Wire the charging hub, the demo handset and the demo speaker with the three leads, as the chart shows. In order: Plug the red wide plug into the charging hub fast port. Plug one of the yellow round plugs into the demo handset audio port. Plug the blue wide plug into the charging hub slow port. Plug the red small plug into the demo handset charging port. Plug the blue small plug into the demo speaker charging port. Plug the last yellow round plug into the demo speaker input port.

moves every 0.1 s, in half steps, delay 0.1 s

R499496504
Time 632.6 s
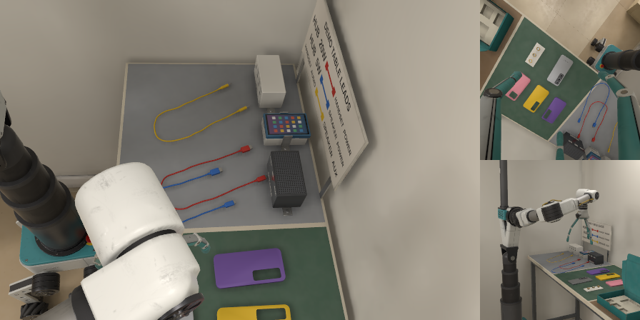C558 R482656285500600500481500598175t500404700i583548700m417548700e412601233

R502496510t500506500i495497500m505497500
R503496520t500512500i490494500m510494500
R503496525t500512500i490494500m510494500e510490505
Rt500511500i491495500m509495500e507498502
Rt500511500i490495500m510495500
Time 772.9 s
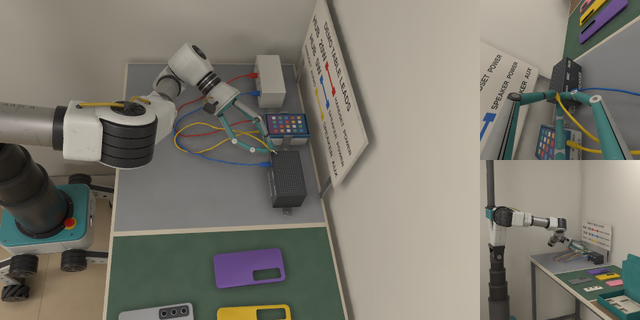C558 R536704383574538445470593523002t500485699i504501698m496501698e463638342

R457500471490456484500i480490490
R456502467492454484500t500511497i486493494m514493494
R461502457493452486500e491486395
R466504442496452489500i486493494e481492371
R476506422497450492500e464498338
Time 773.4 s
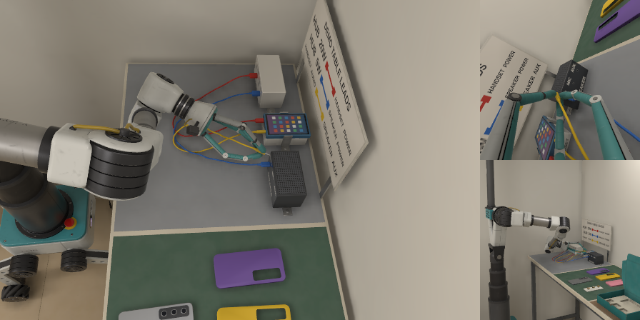C558 R530704378591528469474596509003t500485699i504501698m496502699e462635324

R484506404499450496500t500513496i485492493m515492493e443500310
R491508393499448498500t500514495i483491492m518491492e421502295
R494510391499450498500t500516494i481490490m520489490e400506296
R495522406499456498500t500517494i480489490m521489490e401516334
R499536428499466498500e415524378
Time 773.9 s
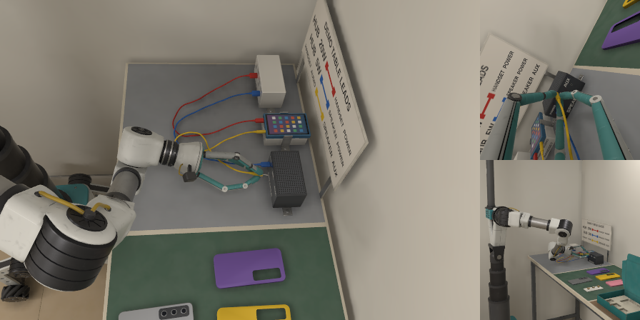C558 R529706361597526499474597501002t500486698i504502698m496502699e448636288

R501548457498478501500e437540427
R503552480t500513496i483491492m517490492e459548464
R502538493t500511497i486493494m514492494
hold
hold
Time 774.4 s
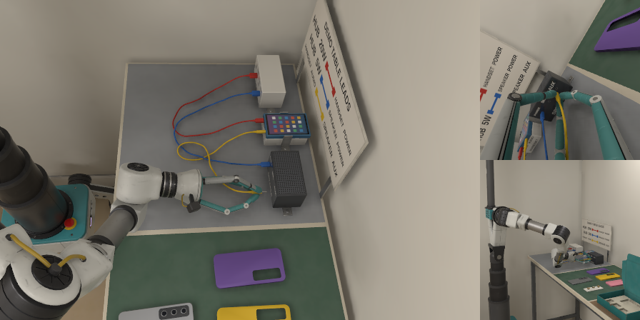C558 R530714356596526508474596498003t500485699i504502698m496502699e441642280

Rt500512496i486492494m515492493
hold
hold
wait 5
R501500502501496496500t500514495i483490492m518490491
R503504501500494494500t500518493i479488489m522488488e489514493
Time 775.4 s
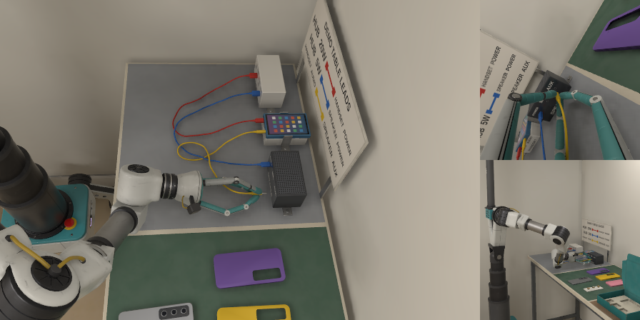C558 R530715355596526508474596498003t500486699i504502699m496502699e440643280

R508504499i478488488m523487488
R513502500501496496500e486520492
R514500503e492516496
R514498503
hold
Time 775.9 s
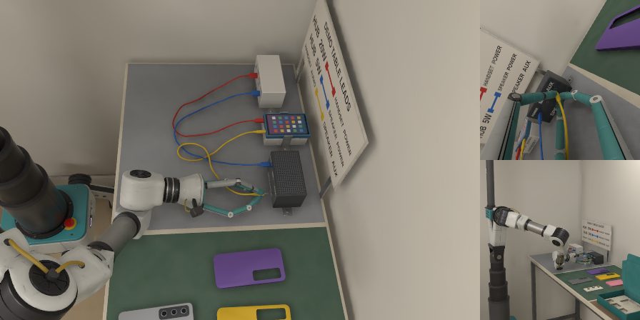C558 R532715355597523510477597497002t500486698i504502698m496502699e438646279

hold
R501498502
hold
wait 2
R501496502
R505496502
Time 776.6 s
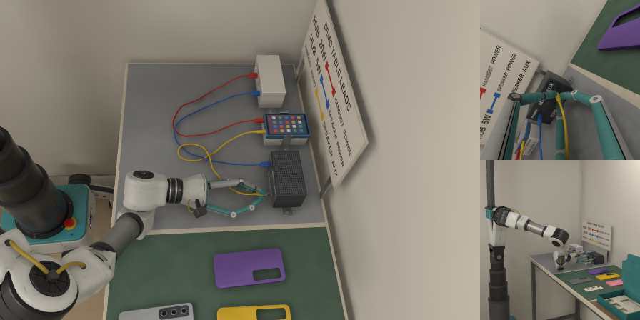C558 R533715356597523511477597498002t500486698i504502698m496502699e439647279

R510496503
R511496502
R511496502
R513496502
R514496503
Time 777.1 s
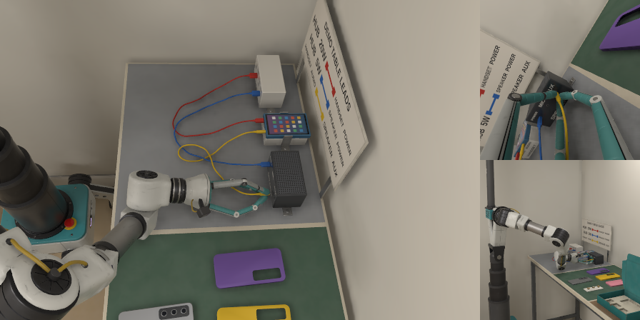C558 R535715356597523511477597497002t500486698i504502698m496502699e439646280

R518496502t500519493i477486488m524486487
R520494501t500521492i473484486m527484485
R522494501t500524490i470483483m530482482
R522494501t500525490i469482482m532481481
R522494501
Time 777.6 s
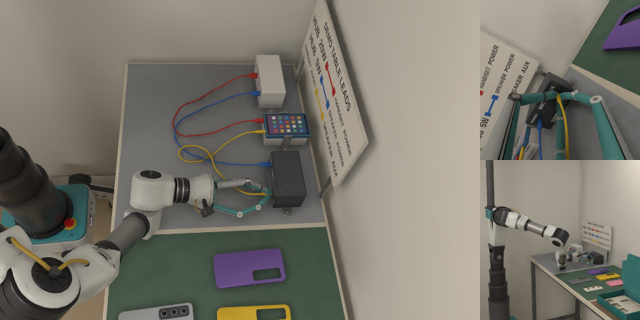C558 R537715356597523511477597497001t500488697i503503698m496503699e440646280

R522494501
hold
R515496501
hold
hold
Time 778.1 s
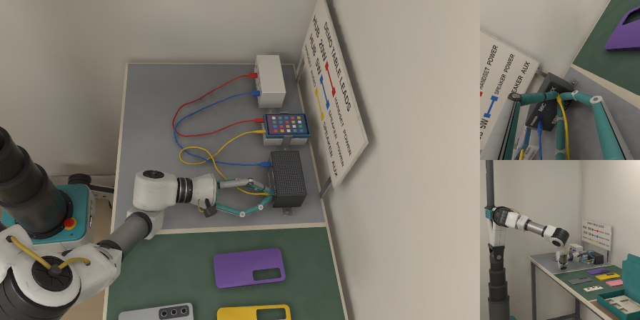C558 R539715356597523511477597497001t500489697i503503698m496504699e440646281

R506496500
R500498500
R494498502
R490500502
hold
Rt500521492i473483485m528483484
